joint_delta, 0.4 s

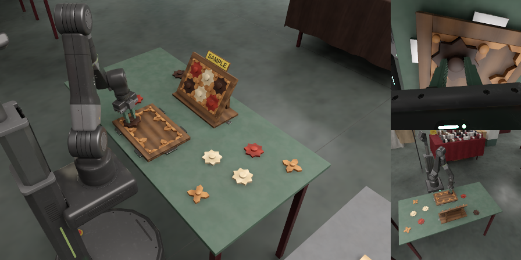R joints -51 29 121 -13 32 -43, 325 186 44, 8 -9 -99, 96 27 6, 28. Torso joints 433. Base. Camera -176 -945 1061, 46 58 -67, 79 -62 0

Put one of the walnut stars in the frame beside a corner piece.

R512503494544495450472 B500500500
